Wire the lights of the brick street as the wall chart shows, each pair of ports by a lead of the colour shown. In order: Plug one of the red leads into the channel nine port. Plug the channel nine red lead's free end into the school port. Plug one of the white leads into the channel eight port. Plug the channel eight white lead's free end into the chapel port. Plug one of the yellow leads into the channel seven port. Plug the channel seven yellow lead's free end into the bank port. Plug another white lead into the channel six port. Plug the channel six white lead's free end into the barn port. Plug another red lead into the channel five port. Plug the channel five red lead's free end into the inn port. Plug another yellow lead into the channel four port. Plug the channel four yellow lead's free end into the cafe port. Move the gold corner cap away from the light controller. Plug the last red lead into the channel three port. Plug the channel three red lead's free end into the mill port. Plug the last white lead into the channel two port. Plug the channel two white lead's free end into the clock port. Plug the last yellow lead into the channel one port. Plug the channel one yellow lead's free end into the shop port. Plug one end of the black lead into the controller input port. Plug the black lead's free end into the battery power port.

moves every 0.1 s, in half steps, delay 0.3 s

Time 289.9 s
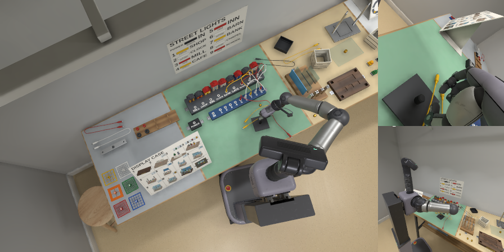C574 R575906373497599488408492462011t514523590i515555592m505537563r492534555e644826348

R584528454462470466500e473522517
R584528454469476471500
R578526458481484479500
R566522463489490487500
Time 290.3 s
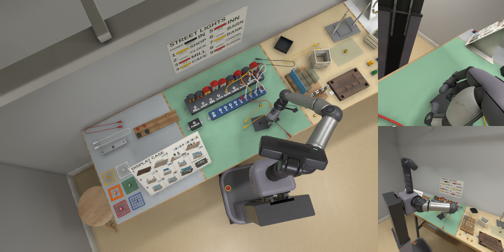C574 R588910367518593466415497447011t514523590i515555592m505537563r492534555e637827353

R545514474
R527508481
R512504491
hold
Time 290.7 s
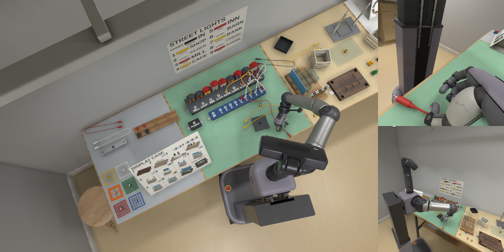C574 R602914359536582456423500437011t514523590i515555592m505537563r492534555e637830353

hold
hold
R504504494
R509510488
